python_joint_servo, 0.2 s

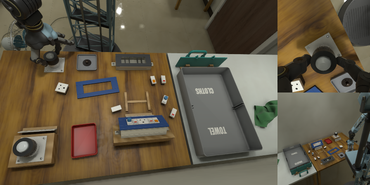R joints 32 45 38 138 -81 27 -86, 482 10 68, 0 -1 -100, -95 30 0, 56, tips 0 -41 176, 30 125 157, 0 39 178, -30 119 162. Torso joints 587. Camera 894 406 719, -46 6 -89, -18 97 16
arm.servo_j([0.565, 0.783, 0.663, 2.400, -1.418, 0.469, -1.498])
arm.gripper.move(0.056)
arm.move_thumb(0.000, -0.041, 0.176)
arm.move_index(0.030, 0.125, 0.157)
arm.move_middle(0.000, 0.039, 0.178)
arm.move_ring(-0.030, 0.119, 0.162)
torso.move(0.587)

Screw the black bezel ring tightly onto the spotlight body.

arm.servo_j([0.558, 0.779, 0.652, 2.399, -1.409, 0.461, -1.419])
arm.gripper.move(0.041)
arm.move_thumb(0.000, -0.036, 0.175)
arm.move_index(0.030, 0.123, 0.158)
arm.move_middle(0.000, 0.032, 0.177)
arm.move_ring(-0.030, 0.124, 0.158)
